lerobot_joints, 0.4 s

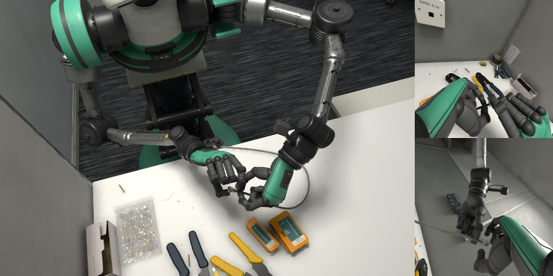R joints 39 12 -51 107 -63 -31 46, 602 82 167, 97 8 -23, 15 55 82, 19, tips 18 23 107, 17 70 108, 6 44 69, -10 41 60, -22 40 55. L joints 101 56 -90 92 125 -41 27, 597 95 150, -29 -75 -59, -96 24 16, 0, tips 18 -37 107, 19 -51 109, 7 -45 62, -10 -43 55, -22 -42 51. Torso joints 145. Camera 842 19 791, -54 6 -84, 24 97 -9
{"right_j1.pos": 38.7, "right_j2.pos": 12.4, "right_j3.pos": -50.7, "right_j4.pos": 106.7, "right_j5.pos": -62.7, "right_j6.pos": -30.8, "right_j7.pos": 46.1, "right_grip.pos": 20, "right_thumb_x.pos": 17.6, "right_thumb_y.pos": 23.1, "right_thumb_z.pos": 107.2, "right_index_x.pos": 17.2, "right_index_y.pos": 70.0, "right_index_z.pos": 107.7, "right_middle_x.pos": 6.3, "right_middle_y.pos": 44.4, "right_middle_z.pos": 69.5, "right_ring_x.pos": -9.8, "right_ring_y.pos": 40.8, "right_ring_z.pos": 60.4, "right_little_x.pos": -21.8, "right_little_y.pos": 40.1, "right_little_z.pos": 54.6, "left_j1.pos": 101.3, "left_j2.pos": 55.8, "left_j3.pos": -90.3, "left_j4.pos": 92.0, "left_j5.pos": 125.3, "left_j6.pos": -41.3, "left_j7.pos": 26.6, "left_grip.pos": 0, "left_thumb_x.pos": 17.8, "left_thumb_y.pos": -37.0, "left_thumb_z.pos": 106.9, "left_index_x.pos": 19.1, "left_index_y.pos": -50.9, "left_index_z.pos": 108.7, "left_middle_x.pos": 6.6, "left_middle_y.pos": -44.7, "left_middle_z.pos": 62.1, "left_ring_x.pos": -10.4, "left_ring_y.pos": -43.3, "left_ring_z.pos": 55.5, "left_little_x.pos": -22.1, "left_little_y.pos": -42.2, "left_little_z.pos": 50.6, "t1.pos": 145.2}

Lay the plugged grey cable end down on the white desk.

{"right_j1.pos": 37.8, "right_j2.pos": 13.0, "right_j3.pos": -51.2, "right_j4.pos": 109.0, "right_j5.pos": -61.9, "right_j6.pos": -31.9, "right_j7.pos": 44.6, "right_grip.pos": 19, "right_thumb_x.pos": 17.1, "right_thumb_y.pos": 24.0, "right_thumb_z.pos": 106.1, "right_index_x.pos": 17.5, "right_index_y.pos": 70.4, "right_index_z.pos": 108.0, "right_middle_x.pos": 6.3, "right_middle_y.pos": 43.1, "right_middle_z.pos": 73.9, "right_ring_x.pos": -9.8, "right_ring_y.pos": 39.6, "right_ring_z.pos": 66.0, "right_little_x.pos": -21.5, "right_little_y.pos": 39.7, "right_little_z.pos": 58.2, "left_j1.pos": 101.4, "left_j2.pos": 55.9, "left_j3.pos": -90.3, "left_j4.pos": 92.1, "left_j5.pos": 125.2, "left_j6.pos": -41.2, "left_j7.pos": 26.7, "left_grip.pos": 0, "left_thumb_x.pos": 18.7, "left_thumb_y.pos": -46.1, "left_thumb_z.pos": 101.9, "left_index_x.pos": 21.1, "left_index_y.pos": -41.9, "left_index_z.pos": 102.6, "left_middle_x.pos": 6.6, "left_middle_y.pos": -44.6, "left_middle_z.pos": 62.5, "left_ring_x.pos": -10.6, "left_ring_y.pos": -43.6, "left_ring_z.pos": 55.3, "left_little_x.pos": -21.4, "left_little_y.pos": -41.3, "left_little_z.pos": 51.2, "t1.pos": 145.2}
